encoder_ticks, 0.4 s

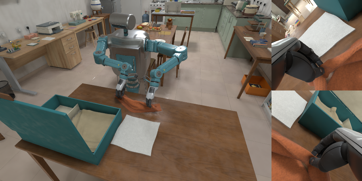R joints 96 -15 -92 64 48 -90 95, 563 119 877, 0 0 -100, 97 -25 0, 0, tips 16 41 123, 21 57 124, 4 56 124. L joints 114 63 -114 101 65 -48 50, 593 346 876, 0 0 -100, -100 0 0, 2, tips 16 -41 123, 21 -57 125, 4 -58 124. Torso joints 218. Base. Camera 1361 515 1592, -75 -26 -60, -31 95 -2
3145,1881,1002,2780,2599,1022,3126,0,16,41,123,21,57,124,4,56,124,3347,2765,747,3192,2786,1500,2613,2,16,-41,123,21,-57,125,4,-58,124,218,0,0,2048

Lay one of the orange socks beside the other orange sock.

3122,1889,988,2822,2580,1012,3165,0,17,51,119,20,49,121,4,54,124,3323,2788,742,3230,2734,1510,2653,0,16,-51,118,21,-50,122,4,-56,123,218,0,0,2048
